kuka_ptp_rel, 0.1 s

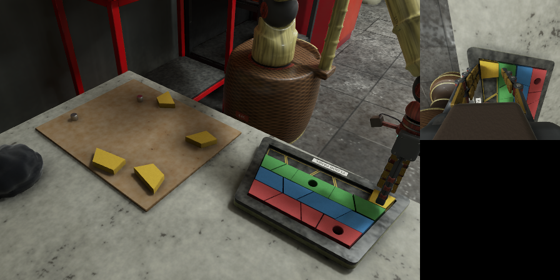R joints -60 27 27 76 -9 45 -28, 398 575 68, 14 2 -99, 99 8 14, 60. Torso joints 103. Base. Camera 1138 609 709, -60 -49 -64, -65 76 2

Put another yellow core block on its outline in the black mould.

PTP_REL {A1 1.49, A2 -1.56, A3 0.09, A4 1.29, A5 0.44, A6 0.18, A7 -2.06}
